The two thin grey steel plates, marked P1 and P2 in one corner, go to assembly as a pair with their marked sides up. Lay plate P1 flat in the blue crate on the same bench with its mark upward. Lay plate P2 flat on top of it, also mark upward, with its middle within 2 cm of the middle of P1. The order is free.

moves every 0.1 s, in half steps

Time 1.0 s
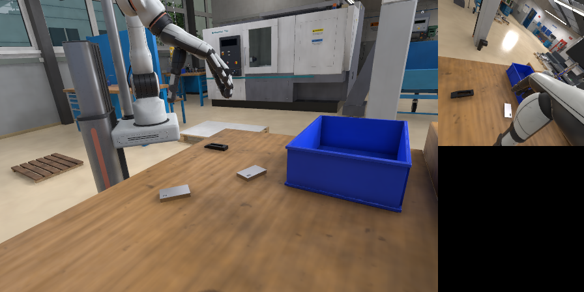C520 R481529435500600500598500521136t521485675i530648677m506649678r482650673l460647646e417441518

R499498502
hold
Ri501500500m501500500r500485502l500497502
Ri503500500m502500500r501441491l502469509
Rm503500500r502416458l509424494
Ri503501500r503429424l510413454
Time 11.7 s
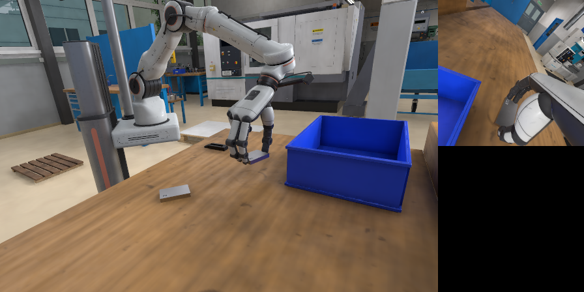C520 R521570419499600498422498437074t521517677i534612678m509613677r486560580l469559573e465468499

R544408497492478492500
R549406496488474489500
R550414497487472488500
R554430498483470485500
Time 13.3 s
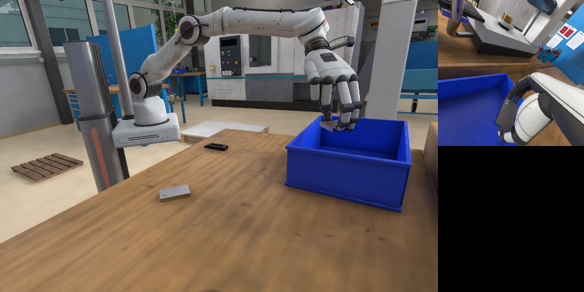C520 R577552412503600496504496400074t521517677i534612678m509613677r486560580l469559573e478483498

R551586493505474505500
R536578495502482501500
R521564497499490498500
R509556498499494498500
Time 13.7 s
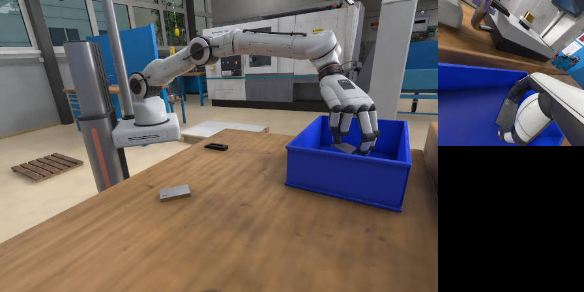C520 R585568411499600498518499402074t521517677i534612678m509613677r486560580l469559573e484499495

R502560501
R498554499
R498542501
R498526501
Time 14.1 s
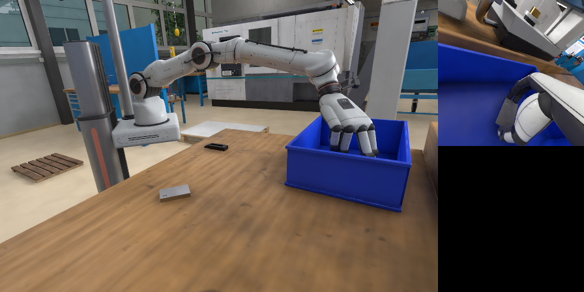C520 R586581411500600498520498402074t521517677i534612678m509613677r486560580l469559573e485503494

R497518503
R498512501
R498508501
hold
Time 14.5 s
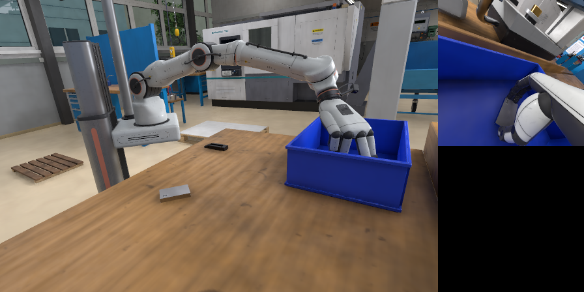C520 R586584411500600498520498402074t521517677i534612678m509613677r486560580l469559573e485504494

hold
R496506501t502519498i499491499m499492499
Rt500502500i500499500m500499500
Rt500499500i500501500m500501500
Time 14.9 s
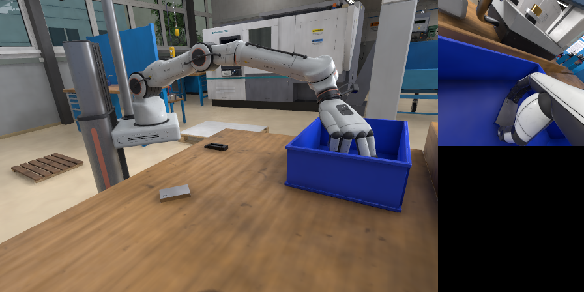C520 R586584411500600499520499402075t521517677i534613678m509613678r486560580l469559573e485504494

R497506503t500498500i500501500m500501500
Rt500498500i500502500m500502500
Rt500498500i500502500m500503500
Rt500493500i500508500m500507500r500498503l500499502
Rt500493500i500507500r500499505l500499505
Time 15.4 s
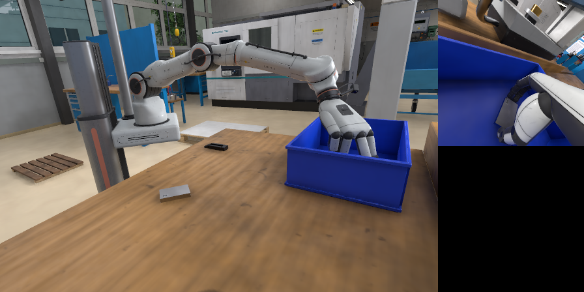C520 R586584411500600498520498402082t521514676i534617678m509618678r486560580l469559573e485504494

Rt500493500r500499505l501498504
Rt500495500r500498509l501498508
R497498503r500498507
R497482503r500499507l501499506
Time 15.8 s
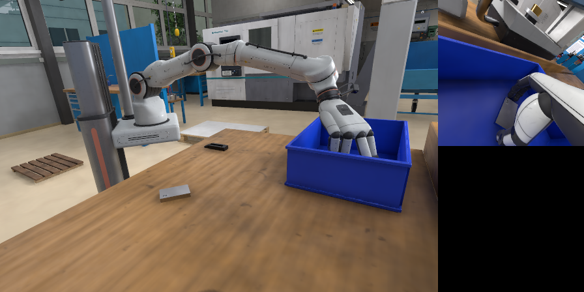C520 R586584411500600498520499402093t521508677i534622678m509622678r486557591l469556582e485504494

R495460503t501500500
R489438501500502500500t500503500
R482424499501506498500
R469408500499510498500t500503500
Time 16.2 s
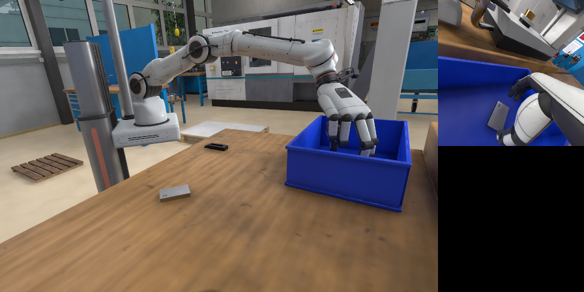C520 R583570411501600498516498401091t521510677i534622678m509622678r486557593l470556584e483497495

R458400502497514497500
R450398501495516495500
R440406499494518490500
R428420500493522488500
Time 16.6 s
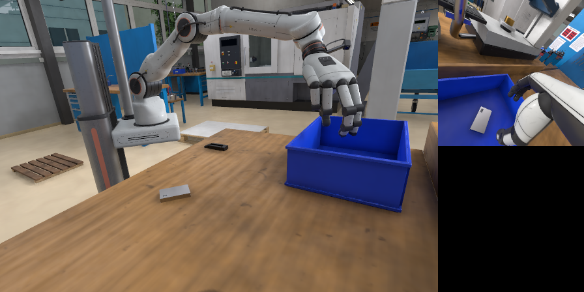C520 R574552410507600494506494400090t521511677i534622678m509622678r486557593l470556584e474478499

R419442502489526485500
R413460500489528480500
R411480501489528479500
R411494501489528480500
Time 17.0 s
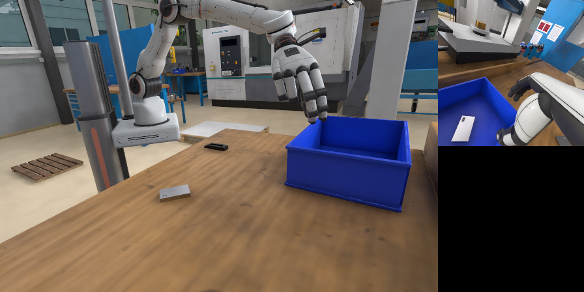C520 R555542409521596482481486403090t521511677i534622678m509622678r486557593l470556584e460460506

R406504502490530481500
R399514500496532484500
R393524497501534490500
R393532497503536495500
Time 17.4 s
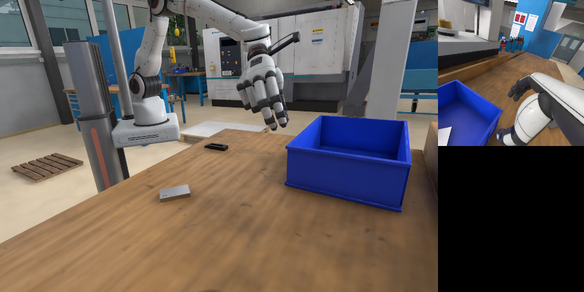C520 R534546408527592473458486410090t521511677i534622678m509622678r486557593l470556584e449452510

R396534496507536498500
R394536495509536498500
R396534496507534498500
R393536497507536498500
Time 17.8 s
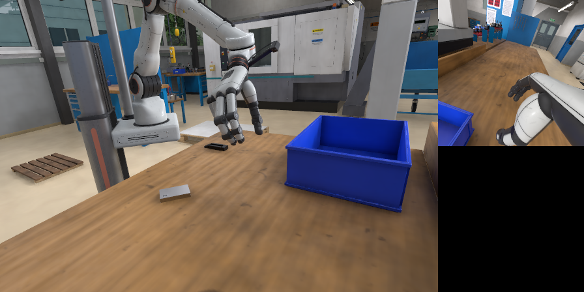C520 R511553407523593471436493424090t521511677i534622678m509622678r486557593l470556584e443450511

R396534496508536500500
R398534496512536503500
R404532496515534506500
R413530494520530509500
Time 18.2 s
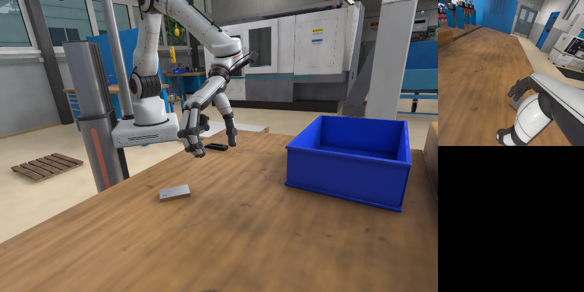C520 R490561406515596475419498442090t521511677i534622678m509622678r486557593l470556584e440449508

R421526492524528512500
R428524491525526515500
R426528491525528515500
R422532490524528512500
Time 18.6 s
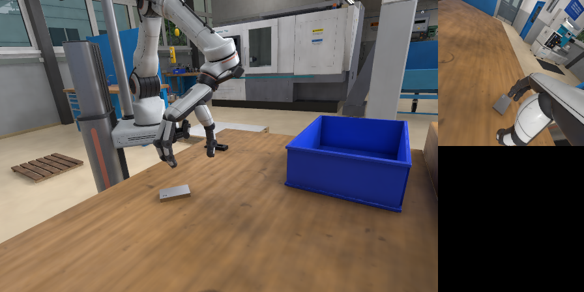C520 R473567405503600491409499459090t521511677i534622678m509622678r486557593l470556584e441453500

R421534492520528509500
R435530495513522507500
R455524499505516505500
R479512501
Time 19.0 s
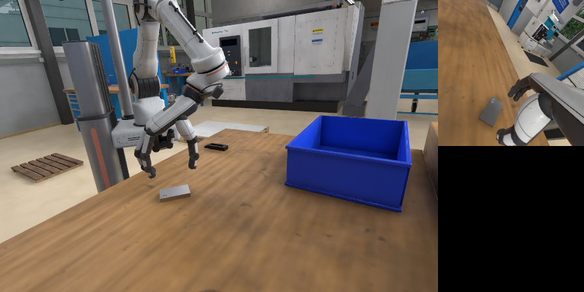C520 R460573404499600499404499473090t521511677i534622678m509622678r486557593l470556584e441457492

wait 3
R499498502
hold
R501498502
hold
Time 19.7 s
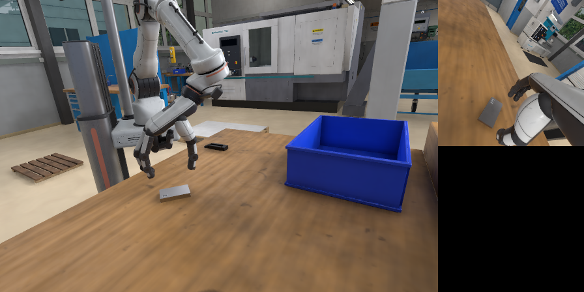C520 R460573404498600499404498473090t521511677i534622678m509622678r486557593l470556584e441457492

hold
hold
R503514482500502500500
R508532463
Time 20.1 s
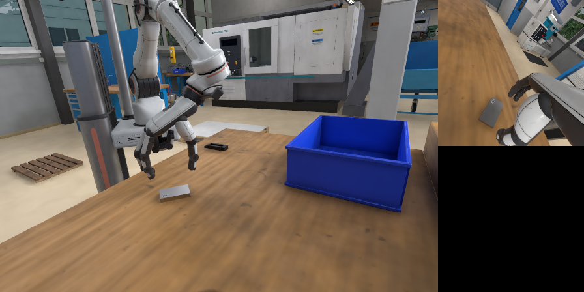C520 R461574402498600499404498474090t521511677i534622678m509622678r486557593l470556584e442459490

R508544461
R506544470501502498500
R502536486
R501528496
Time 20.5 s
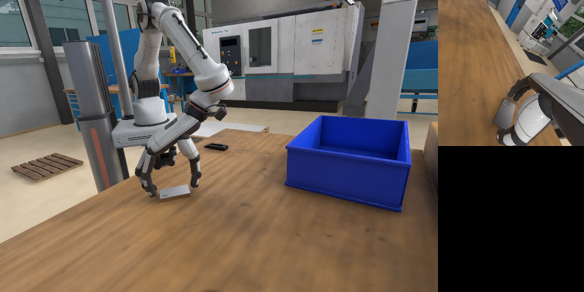C520 R462584396498600501403498475090t521511677i534622678m509622678r486557593l470556584e446466483

R499516502
R499510502
R499506502
hold
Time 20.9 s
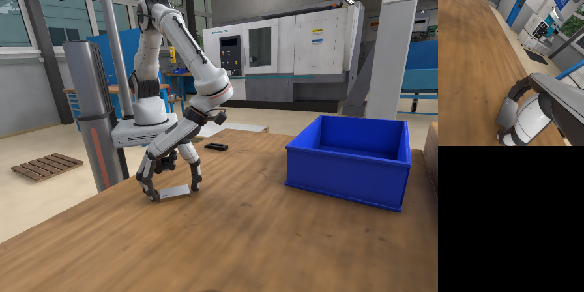C520 R462586395499600500403499475089t521511676i534622678m509622678r486557593l470556584e446467482

hold
Rt501503500i500497500m500497500
Rt501505500i500495500m500495500
hold
Rt501506500i500495500m500495500
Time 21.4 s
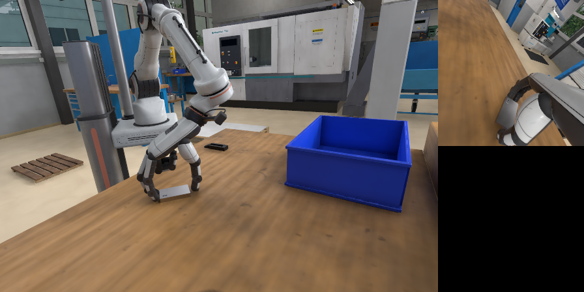C520 R463586395500600500403500475085t521512676i534618678m509618678r486557593l470556584e446467482

Ri500495500m500495500
Ri499500500m499500500
Rt501506500m500501500
hold
Rt501506500i500501500
Rt500506500
hold
hold
Rt500506500
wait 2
Rt501506500i500497500m500497500
Rt502518499i500491500m500492499r500500497l500500497
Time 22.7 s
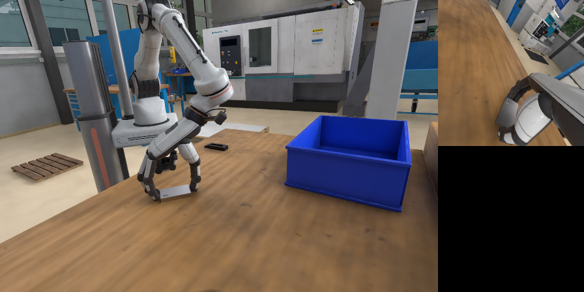C520 R463586395500600500403500475079t521517676i533617678m509617678r486557593l470556584e446467482

Rt502530497i499486499m500486498r500500496l501500496
Rt502533495i499485498m500486497r500500496l501501496
R497500503t502534494i499484498m499484497r500500496l501501496
R497494503i499484498r500500496
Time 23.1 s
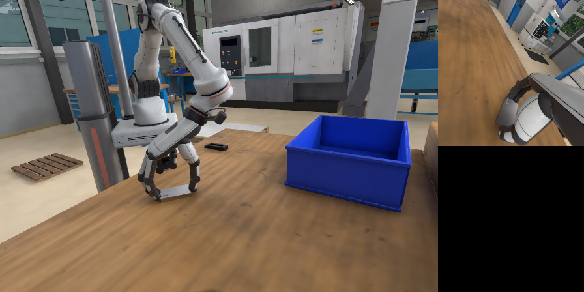C520 R463586395500600500403500475074t521519677i534614678m509615678r486557589l470556580e446467482

R497482503r500501496l500501497
R499466502r500501496l500501497
R499452502
R499446502r499501496l500501497
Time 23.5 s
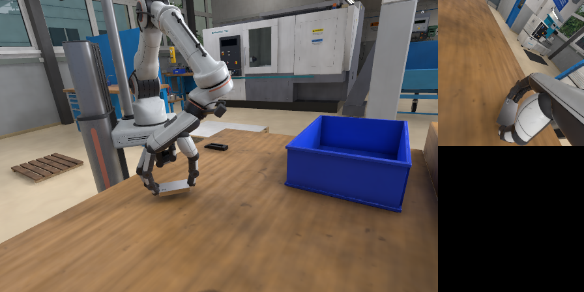C520 R462580396499600500403499475074t521519677i534614678m509615678r486558584l470558576e445465484

R499462502
hold
Rr500502498l500501498
hold
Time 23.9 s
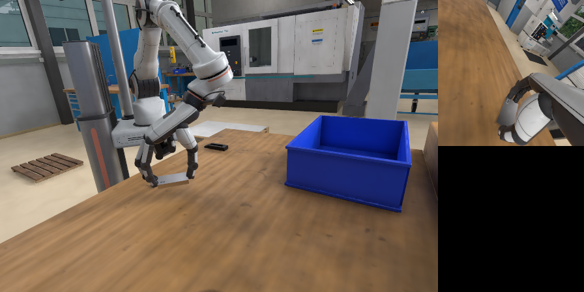C520 R462576396499600500403499475074t521519677i534614678m509615678r486559581l469559573e444463485

R503494503500498500500
R526480505496490499500
R549466509492482498500
R569456514487476495500
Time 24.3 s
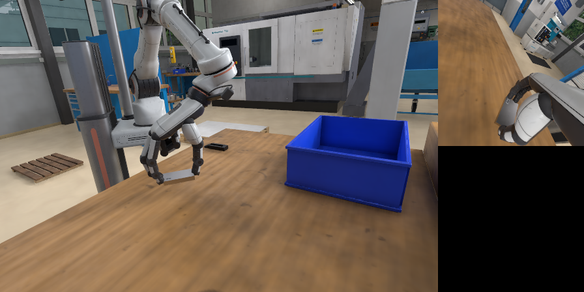C520 R468572396500600497405499468074t521519677i534614678m509615678r486560580l469559572e445461489

R575458515482474491500
R575458515476472490500
R570462516476472488500
R572464517476472488500
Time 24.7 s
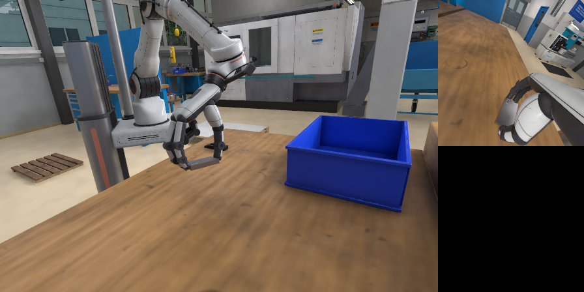C520 R485564399508598482414498449074t521519677i534614678m509615678r486560580l469559572e444455499

R575464515476474488500
R585462516480470491500
R589458515486468496500
R595454515490466499500
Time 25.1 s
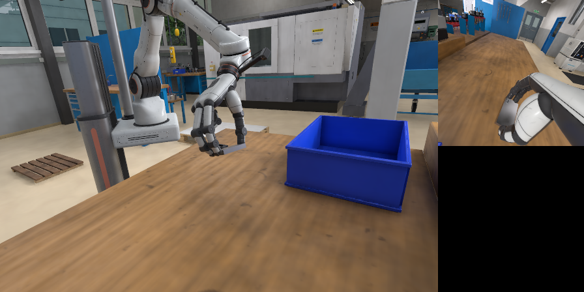C520 R503556401519594471427494432074t520519677i534614678m509615678r486560580l469559572e444451506

R598454513493466502500
R598454513493466502500
R600454514493464502500
R600458514493464502500
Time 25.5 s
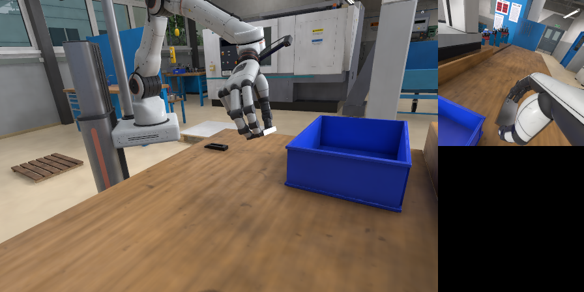C520 R525547404523593472447488416074t520519677i534614678m509615678r486560580l469559572e448452509

R600462512495464505500
R600468512498466508500
R598476511501466511500
R594486510507468514500
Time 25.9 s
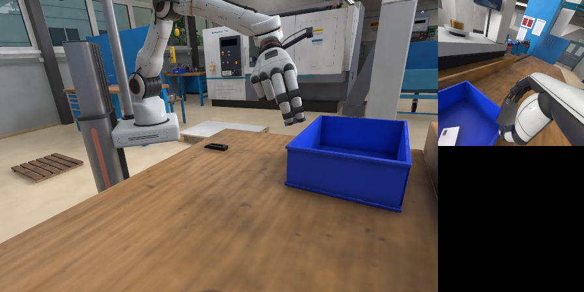C520 R548541406523595477471484405074t520519677i534614678m509615678r486560580l469559572e455456507

R587498506510470519500
R581510505511472520500
R580522504511472520500
R575536505512474518500
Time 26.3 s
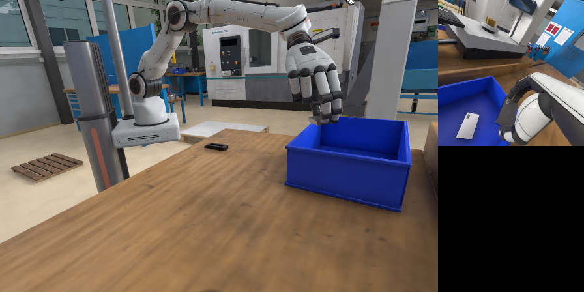C520 R566544408510599490495490401074t520519677i534614678m509615678r486560580l469559572e468470501

R571548506511474515500
R569562506508476510500
R566576507506476508500
R552576505503482503500
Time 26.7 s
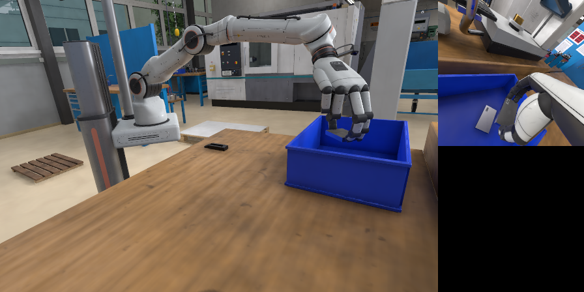C520 R581558411500600498514498401074t520519677i534614678m509615678r486560580l469559572e481492496

R532562502501488498500
R514534502
R502510501501498498500
hold
